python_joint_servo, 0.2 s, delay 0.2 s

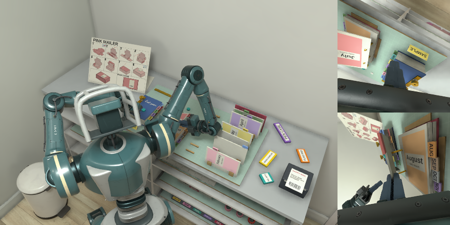R joints 146 41 98 131 -111 -98 84, 212 -413 112, 82 46 -34, -29 -17 -94, 3. L joints 118 -10 -100 91 -71 52 -130, 332 -222 147, 9 -41 -91, 76 62 -20, 0. Torso joints 267. Base. Camera -722 157 1233, 64 -34 -69, -47 -88 1
right.servo_j([2.555, 0.716, 1.714, 2.278, -1.930, -1.713, 1.469])
right.gripper.move(0.003)
left.servo_j([2.056, -0.171, -1.752, 1.588, -1.241, 0.912, -2.269])
left.gripper.move(0.000)
torso.move(0.267)
base.move(0.000, 0.000, 0.000)

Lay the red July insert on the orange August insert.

right.servo_j([2.512, 0.689, 1.755, 2.299, -1.885, -1.593, 1.475])
right.gripper.move(0.022)
